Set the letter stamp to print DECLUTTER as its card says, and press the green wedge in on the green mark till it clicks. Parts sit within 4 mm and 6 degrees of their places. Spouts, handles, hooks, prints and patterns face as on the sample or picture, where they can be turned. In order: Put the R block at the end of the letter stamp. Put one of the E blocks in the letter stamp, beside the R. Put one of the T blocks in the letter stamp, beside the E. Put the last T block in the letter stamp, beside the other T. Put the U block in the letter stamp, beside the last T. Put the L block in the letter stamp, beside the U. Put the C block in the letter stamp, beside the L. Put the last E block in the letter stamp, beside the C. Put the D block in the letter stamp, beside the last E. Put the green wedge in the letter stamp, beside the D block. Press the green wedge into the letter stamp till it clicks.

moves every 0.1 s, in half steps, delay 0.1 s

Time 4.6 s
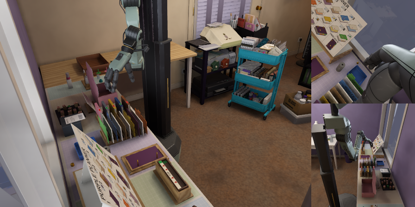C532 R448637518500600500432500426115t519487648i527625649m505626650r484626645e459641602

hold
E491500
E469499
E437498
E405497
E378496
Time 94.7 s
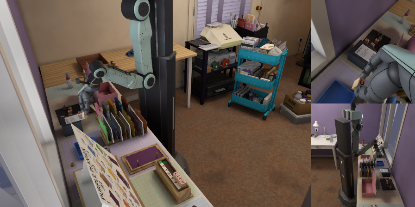C532 R397672508495593463434525571008t520537648i522575650m508554576r486551567e474653566

R589510422507442502500
R587512426505448504500
R581512431503454508500
R578514434500458510500
R576514438498462511500
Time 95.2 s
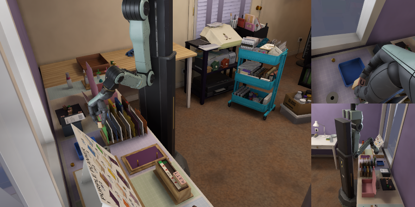C532 R421674488508596472406517530008t520537648i522575650m508554576r486551567e473653572

R577516439497466512500
R577516442495470514500
R579516442496472515500
R586518438498472514500
R593520434500474513500
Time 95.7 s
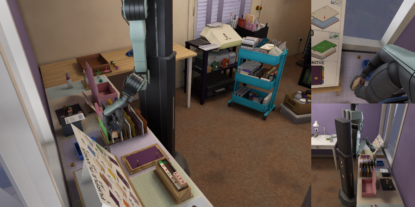C532 R442678472503596472400503499008t520537648i522575650m508554576r486551567e469653573

R600520429503476510500
R604520429509480508500
R607518429515484506500
R608516428516484505500
R608514428517484502500
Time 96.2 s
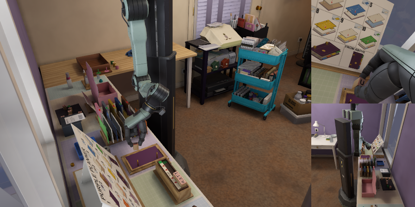C532 R469683454498598479403493478008t520537648i522575650m508554576r486551567e471654554

R608514431518484501500
R608514433517484500500
R600512440514484499500
R585510450512484499500
R568510464509488498500
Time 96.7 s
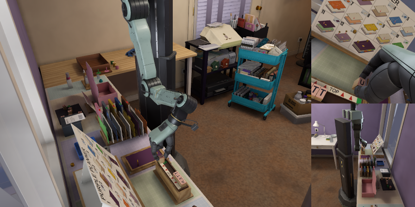C532 R498687436497600494407495463008t520537648i522575650m508554576r486551567e486647529

R543512477506492498500
R523514487503494498500
R509518496
R502516499
R498510501
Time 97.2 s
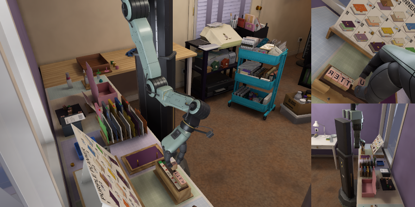C532 R510691430498600500410498456008t520537648i522575650m508554576r486551567e492643521

hold
hold
R499500498
R499504498502502496500
R498508497506504491500
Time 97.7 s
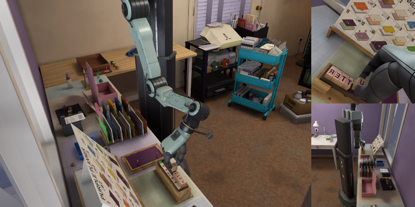C532 R509692430498600500410499456008t520537648i522575650m508554576r486551567e492643521

R495510496508502487500
R496510498506500488500
R497510500504500489500
R496510498506500491500
R496512498504500492500
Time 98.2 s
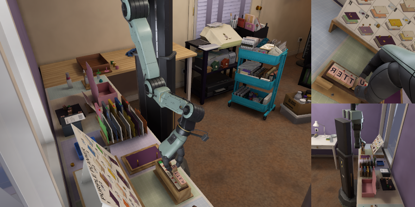C532 R509695430509599505410511457008t520537648i522575650m508554576r486551567e490643520

R497512500504500495500t504516495
R497510500502500496500
R499506498
R498504501
R497502500t501516495
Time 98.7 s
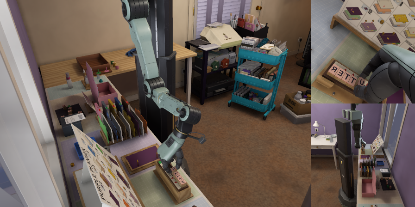C532 R508698430513599507411515458008t522537648i522575650m508554576r486551567e489643519

R496502498
R496502498
R500502500498500504500
R501504502494500509500
R504506502492500513500
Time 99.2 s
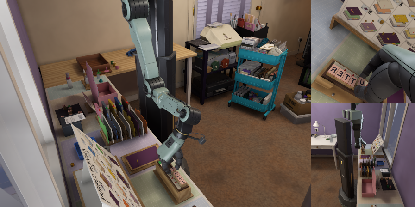C532 R508698429511599506410513457008t521537648i522575650m508554576r486551567e489643519

R507508502492500516500
R508508501494500515500
R507508500494500509500
R506508498496500505500
hold
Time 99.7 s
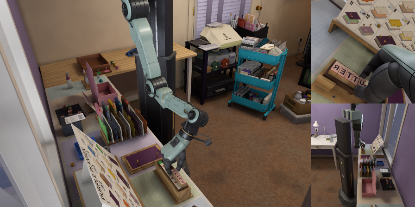C532 R509700429500600500410500457008t521537648i522575650m508554576r486551567e492643521

R502502499
hold
hold
Rt502511497i501489497
Rt500503499i500497499
Rt500499500i500501500
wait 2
Rt501499500i500501500
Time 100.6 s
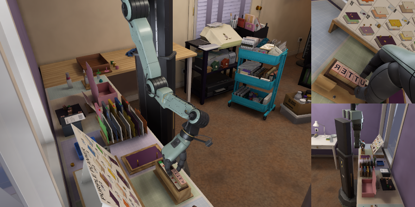C532 R510701429499600500410499457011t520536648i521577650m508554576r486551567e492643520

Rt501497500i500503500
Rt500494500i499506499m500500502r500498504
Rm500498508r501497507
Rt499498500i499502500m500499510r501497508
R500496500m500499509r500499507
R500484500m500500506r500500505
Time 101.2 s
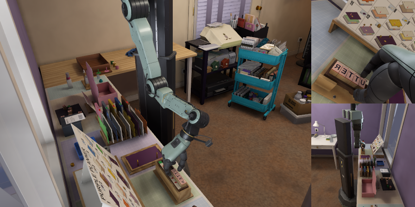C532 R510701429499600500410499457018t520530648i520583650m508552583r487548574e492643520

R497470500m500500503
R493460498498502501500m500501502r500500502
R484454495496502505500
R462446489492506509500
R441440485485510514500
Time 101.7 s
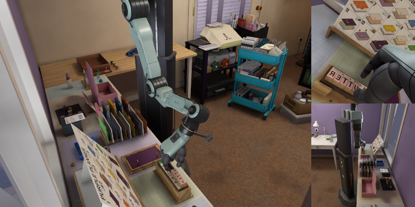C532 R508692428497600499409497458018t519530648i520582650m508553589r486548579e492643520

R421430485480512517500
R409422486479516519500
R403418491479520519500
R402416494478522517500
R402414496477522513500
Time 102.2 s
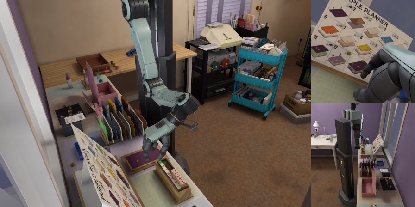C532 R485672424482597483407478472018t519530648i520582650m508553589r486548579e487645522

R400412501477524510500
R398412502479526506500
R398414502479528499500
R397416500477528493500
R393420498476526488500
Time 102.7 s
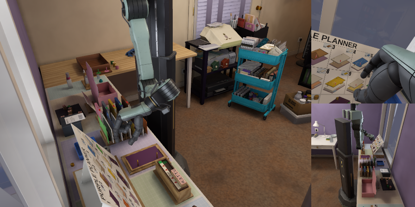C532 R458648424472591469404470500018t519530648i520582650m508553589r486548579e481645519

R386428501476524481500
R381438502476522475500
R379456506477520473500
R378472512478516471500
R386490519483510470500
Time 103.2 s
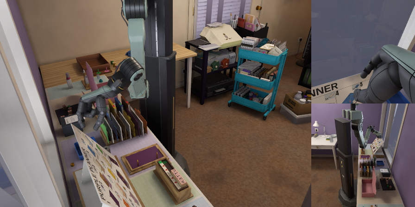C532 R427630423482587454404494526018t519530648i520582650m508553589r486548579e468641510

R392504527485506471500
R395520537488504471500
R397536550492504473500
R403550561500504480500
R415560570511502492500
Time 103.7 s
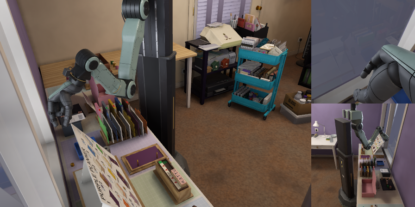C532 R394634433505583444409526531018t519530648i520582650m508553589r486548579e447641516

R428568577522502503500
R442572582531504511500
R452574586536506515500
R460572593539506515500
R466570601536508515500
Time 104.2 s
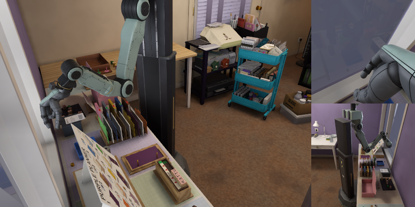C532 R378652454501593463409516538018t519530648i520582650m508553589r486548579e446645526

R470568606528512511500
R474564608520516507500
R472560612514518505500
R466556614508518504500
R461550615504520505500
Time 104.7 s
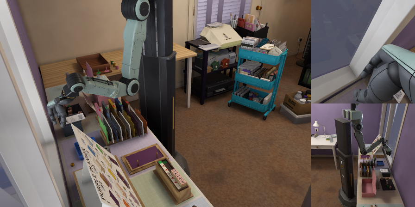C532 R368671485491599486413499550018t519530648i520582650m508553589r486548579e453651541

R458544617501520504500
R455540617499518506500
R454536618499516508500
R452532619499514508500
R452530619500512507500
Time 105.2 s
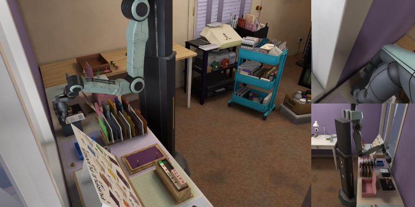C532 R356683517485598487423497564018t519530648i520582650m508553589r486548579e460653554

R449526619503512508500
R448524617508510507500
R448526617511508504500
R448528617510506500500
R448530617511508494500
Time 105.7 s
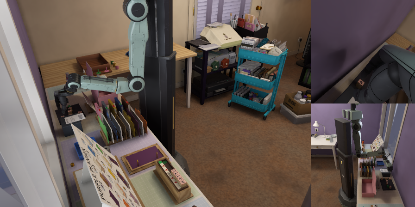C532 R341692553481598493430491571018t519530648i520582650m508553589r486548579e458653558

R448530617511508492500
R450532616509508486500
R453532613507508482500
R460526603504508482500
R470522583502506486500
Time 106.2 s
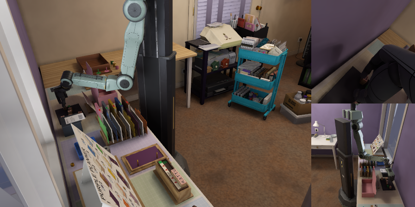C532 R330700583492600499434495575018t519530648i520582650m508553589r486548579e444651561

R481520554501504492500
R491522527502502496500
R496522508502502499500
R498520501
R500510500
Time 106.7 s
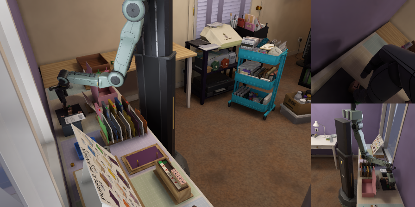C532 R326707596500600499437501577018t519530648i520582650m508553589r486548579e433647565

R500502500
hold
hold
R499506498
R499514498
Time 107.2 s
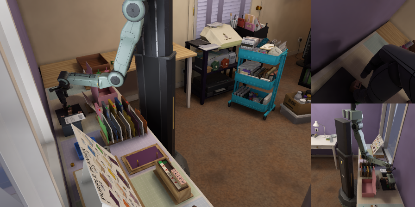C532 R326709596500600500437500577018t519530648i520582650m508553589r486548579e434647564

R500518500
R500516500
R500514500
R500510500
hold
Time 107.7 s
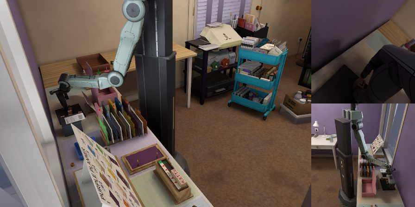C532 R325713596500600500437500577018t519530648i520582650m508553589r486548579e433647564

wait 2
Rt500503500i500496500
Rt500506500i500495500
Rt500509500i500494500
Rt500504500i501494500
Rt500499500i500497500
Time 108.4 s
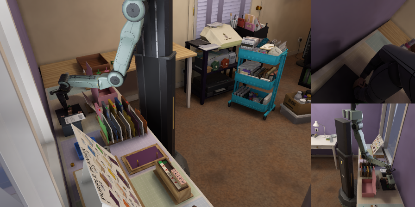C532 R325713596500600500437500577010t519536648i520578650m508553589r486548579e433647564

Rt501504499i501493498m500500499r500500499
R500502500t502512497i502488496m500500496r500500497
Rt502517495i503485495r500500496
Rm500500496
Rt502517495i502485495m500500496r500500497
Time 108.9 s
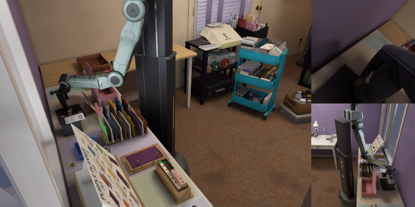C532 R325714596500600500437500577008t520536648i521574650m508553586r486548577e433647564

Rm500500496r500500497
Rm500500496r500501497
Rm500500496r500501497
R500494500
R500484500m500500497r500501497
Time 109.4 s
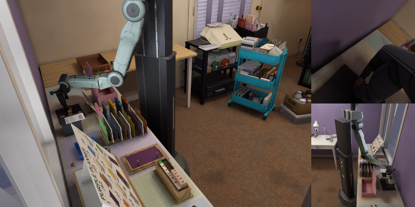C532 R325714596500600500437500577008t520537648i521574650m508553580r486549572e433647564

R500468500
R500450500m500501497r500501497
R503444490500498500500
R511450474r500502499
R521458449496496501500
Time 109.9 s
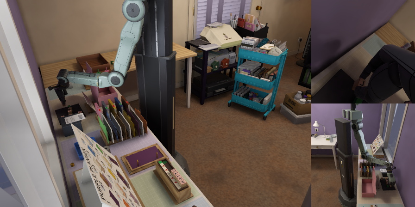C532 R325704595499600500436500577008t520537648i521574650m508554576r486550568e434648564

R532462423494492502500
R542462406493490500500
R551466396493490500500
R553468392494490499500
R554472389498490497500
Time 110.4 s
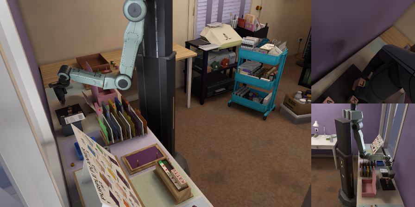C532 R335692574498600495431502572008t520537648i521574650m508554575r486552568e445651559

R554476386501490494500
R550480384504490492500
R548482381507490492500
R547482379510488493500
R547480379511488492500
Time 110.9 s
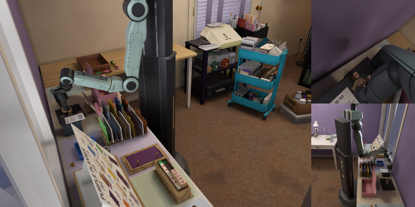C532 R350686543502600499425502566008t520537648i521574650m508554575r486552568e452652554

R545478381511486492500
R545476381512484493500
R547470379514482495500
R545464381512482499500
R540460384508484504500
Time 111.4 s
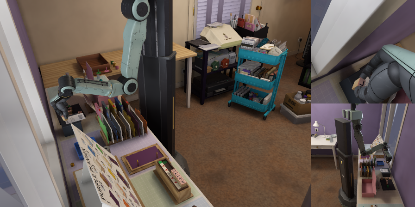C532 R363679511506599512417498555008t520537648i521574650m508554575r486552568e449651543

R534452386506486511500
R530444387503488518500
R527436389499490521500
R525432398493492523500
R529424405487494525500
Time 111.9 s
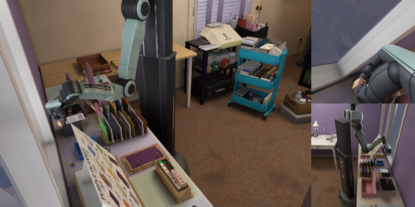C532 R371665480491598517412484544008t520537648i521574650m508554575r486552568e448646527

R534418412483496523500
R540414420477496523500
R548414428473496521500
R560418437472494516500
R574422442471492515500
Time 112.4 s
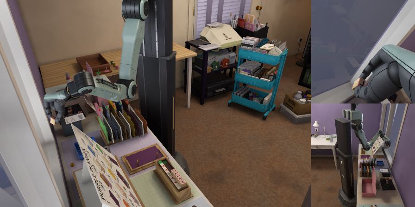C532 R381642456468595499415472545008t520537648i521574650m508554575r486552568e452642515

R586432448474488512500
R598448454477484510500
R607468459483480508500
R615488463489478506500
R616512467497478502500
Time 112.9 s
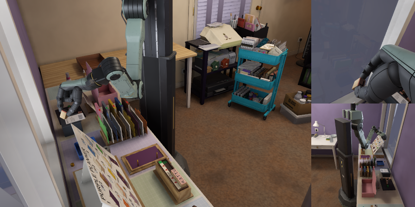C532 R405625440460588473413472540008t520537648i521574650m508554575r486552568e464641512

R614534471503476500500
R609554478510476500500
R604566481516478498500
R601574484519478498500
R598578486519478498500
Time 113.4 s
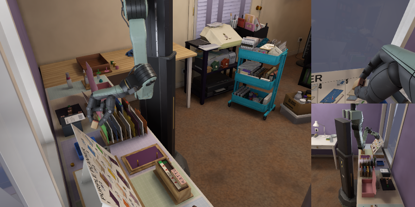C532 R437634433465588469407469519008t520537648i521574650m508554575r486552568e475645518

R596582490519478496500
R595582493520476493500
R595580493520474490500
R595580493519474488500
R595580496518474487500
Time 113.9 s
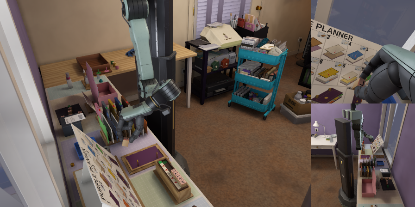C532 R464656430473594479404472493008t520537648i521574650m508554575r486552568e482646523

R596578498518474484500
R597574502520474483500
R598572506518476481500
R592568508518478481500
R578558511517480482500
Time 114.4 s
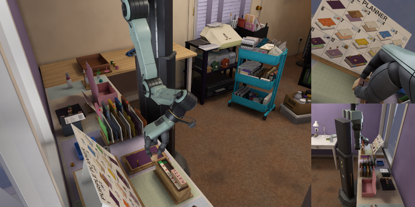C532 R492677431490599491406487468008t520537648i521574650m508554575r486552568e487646525

R561548511512484486500
R540538510507490490500
R522530506505496494500
R507524502502498496500
R500518500
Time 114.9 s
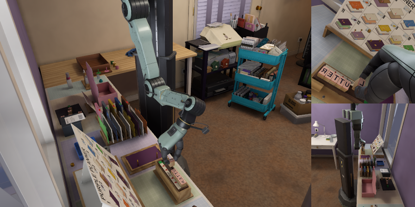C532 R507690434501600500410501456008t520537648i521574650m508554575r486552568e489645525

hold
hold
hold
R498502501502502496500
R497506500504502492500
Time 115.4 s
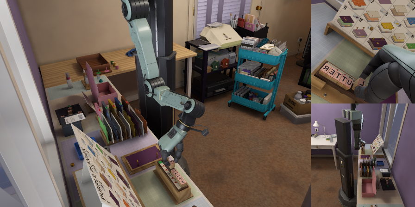C532 R507692434501600500410501455008t520537648i521574650m508554575r486552568e489646525

R495508496506502491500
R496510495506502491500
R496512498504500489500
R497512500504500489500
R497510500504500492500
